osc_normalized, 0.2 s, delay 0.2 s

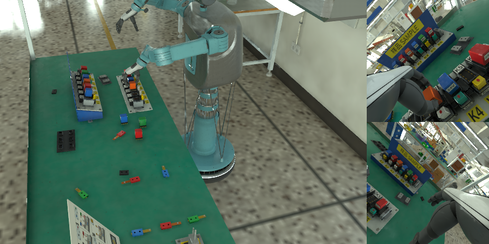R 441 -320 1076, 0 0 -100, 100 0 0, 96, tips 15 -11 123, 21 104 124, 4 105 125. L 484 -23 869, 0 0 -100, -100 -2 0, 30, tips 15 -24 124, 22 -69 125, 4 -70 125. Base. Camera 806 1888 1993, -26 -76 -59, -95 30 3

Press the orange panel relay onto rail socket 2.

[0.000, 0.000, 0.000, 0.000, 0.000, 0.000, -1.00, 0.000, 0.000, 0.000, 0.000, 0.000, 0.000, 0.000, 0.000, 0.000, -0.003, 0.000, -0.032, 0.000, 0.000, 0.000, 0.68, 0.000, 0.000, 0.000, 0.000, 0.000, 0.000, 0.000, 0.000, 0.000, 0.000, 0.000, 0.000]
